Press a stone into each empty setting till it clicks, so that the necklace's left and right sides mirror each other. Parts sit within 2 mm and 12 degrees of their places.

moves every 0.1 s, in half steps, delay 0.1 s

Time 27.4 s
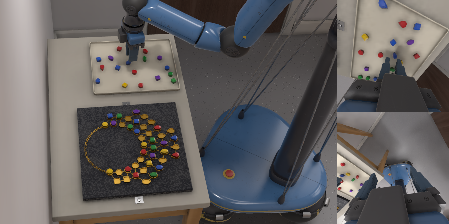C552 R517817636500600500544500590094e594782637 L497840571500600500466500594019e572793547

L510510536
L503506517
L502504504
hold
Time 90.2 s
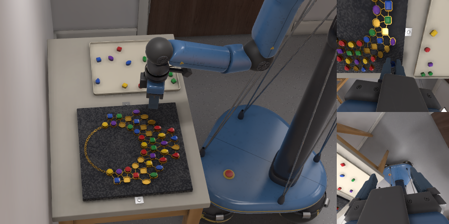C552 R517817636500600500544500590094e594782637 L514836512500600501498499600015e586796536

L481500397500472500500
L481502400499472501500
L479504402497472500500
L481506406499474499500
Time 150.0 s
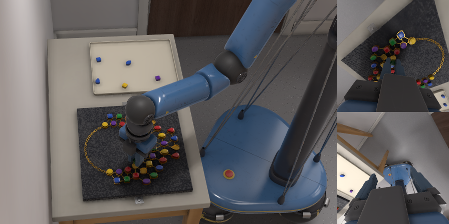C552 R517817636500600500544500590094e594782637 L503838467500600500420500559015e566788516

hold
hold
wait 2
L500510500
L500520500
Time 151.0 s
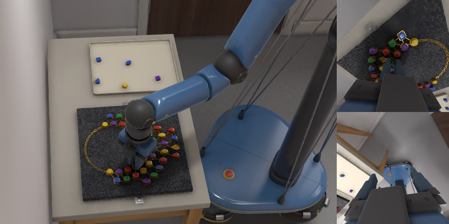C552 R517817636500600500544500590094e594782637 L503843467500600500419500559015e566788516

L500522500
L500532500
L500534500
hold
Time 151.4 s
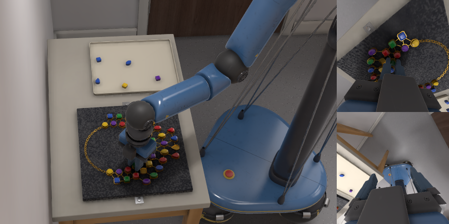C552 R518817636500600500544500590094e594782637 L503844467499600499419499559015e566788516

hold
hold
L501514501
L501500501501500499510
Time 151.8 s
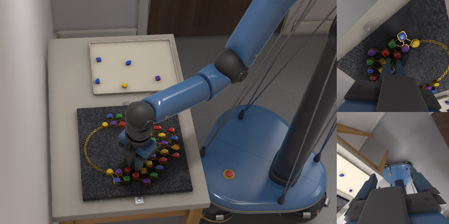C552 R518817636500600500544500590094e594782637 L503844467499600500419500559015e566788516

L501498501501500499504
hold
hold
hold
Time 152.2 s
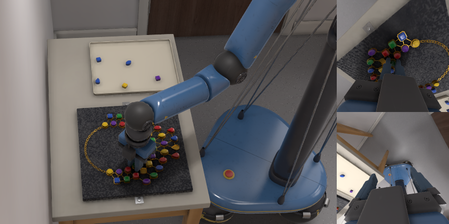C552 R517817635500600500544500590094e593782637 L503844467500600500419500559023e566788517

hold
L499498499
L499488499
L499478501
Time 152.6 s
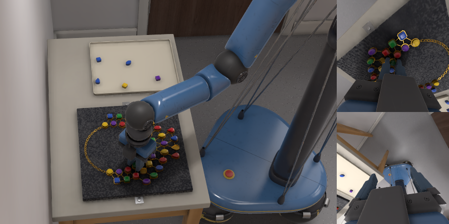C552 R517817636500600500544500590094e594782637 L503844467500600500419500559019e566788516

L496478519500506500500
L490480540500514500505
L478484564500524500500
L472488583500530500500
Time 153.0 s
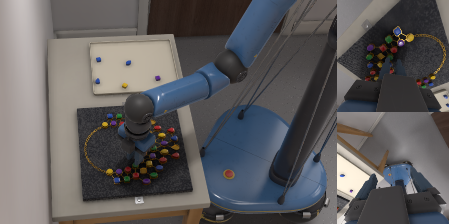C552 R517817636500600500544500590094e594782637 L501839473500600500424500565019e566789520

L471494593500534500500
L470496597500536500500
L470498597501534499500
L468500596501534499500
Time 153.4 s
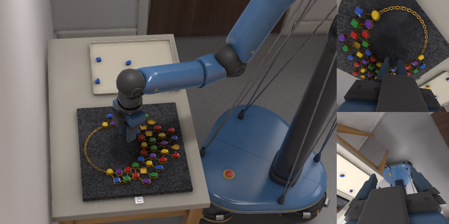C552 R517817636500600500544500590094e594782637 L495838494500600499444500583024e567791528

L468500596501536501500
L468500596501536501500
L470500597500534500500
L470500597500534500500
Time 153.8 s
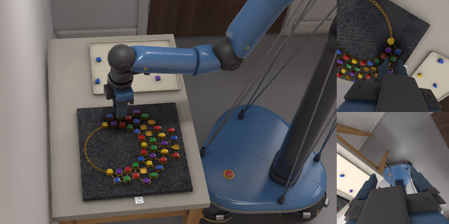C552 R517817636500600500544500590094e594782637 L489838513500600500465500594024e565791532

L468498596501536501500
L468498596503536500500
L468500596501534499500
L468500596500534500500
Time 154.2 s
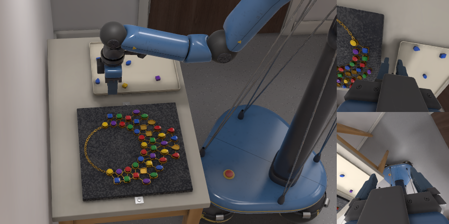C552 R517817636500600500544500590094e594782637 L481838537500600500495500600024e559789540

L470504597501534501500
L468508596501534501500
L471512590500534500500
L473514582500530500500
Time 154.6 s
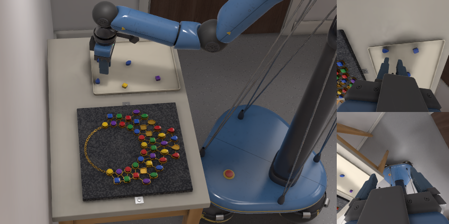C552 R517817636500600500544500590094e594782637 L474839558500600500521500598024e552785548

L481512562501522501500
L487510540501514501500
L494506519501508501500
L499504504
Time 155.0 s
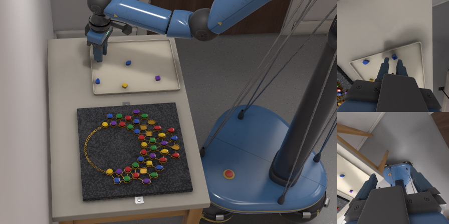C552 R517817636500600500544500590094e594782637 L470842571500600500536500593024e548782552

hold
hold
hold
hold
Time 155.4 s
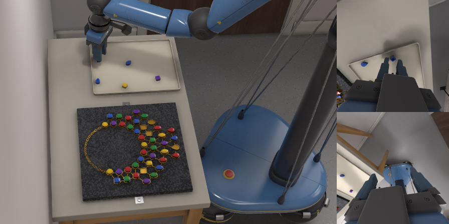C552 R517817636500600500544500590094e594782637 L470842571500600500536500593024e548782552

hold
L500508500
L501514499
L501516499
L500514500
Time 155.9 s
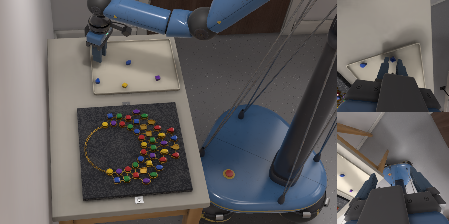C552 R517817636500600500544500590094e594782637 L470845570500600500536500593024e548782552

L500510500
L500504500
hold
hold
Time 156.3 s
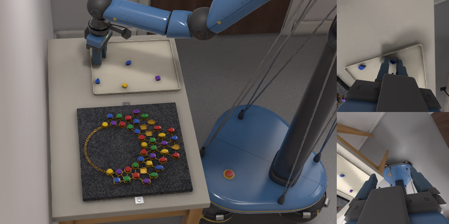C552 R517817636500600500544500590094e594782637 L470847570500600500536500593024e548782552

L500500500500500500476
hold
hold
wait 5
L501486501
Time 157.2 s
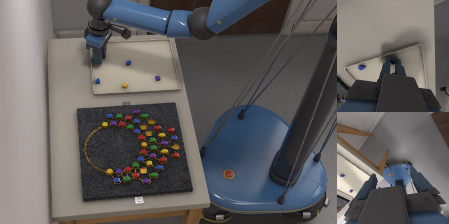C552 R517817636500600500544500590094e594782637 L470847570500600500536500593017e548782552

L503472497500498500500
L508464483500494500500
L514464464500488500500
L523468440500480500500
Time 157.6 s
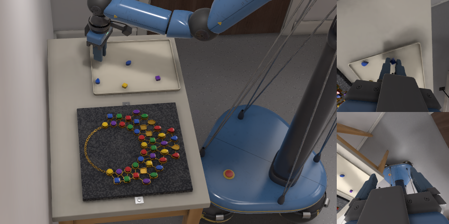C552 R517817636500600500544500590094e594782637 L471841568499600500533500594017e550784550

L530474421500472497500
L534484414500468497500
L535492410500468500500
L535498410500470500500
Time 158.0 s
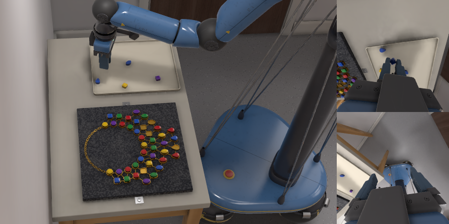C552 R517817636500600500544500590094e594782637 L477836551500600500512500599017e558788543

L535500410499468499500
L535500410499468499500
L535500410500468500500
L534500411500468500500
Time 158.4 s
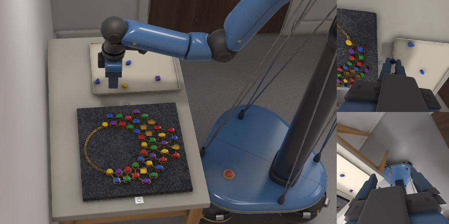C552 R517817636500600500544500590094e594782637 L485836530500600501488499599017e564791537

L535500410497468500500
L535500410497468500500
L535500410499470499500
L535498410500470500500
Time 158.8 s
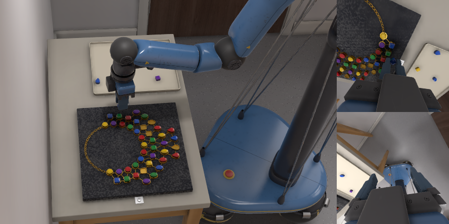C552 R517817636500600500544500590094e594782637 L492836510500600500464500593017e568792531

L535500410500468500500
L534500411499468499500
L534500411499468499500
L535500410500468500500
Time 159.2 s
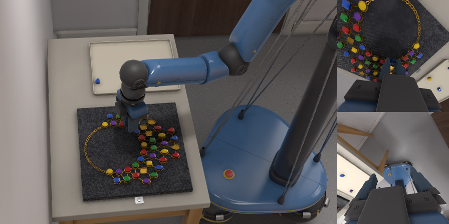C552 R517817636500600500544500590094e594782637 L500836490500600500442500582017e570791526

L534502411500468500500
L534506417499470499500
L530508424497474500500
L521506443497480500500
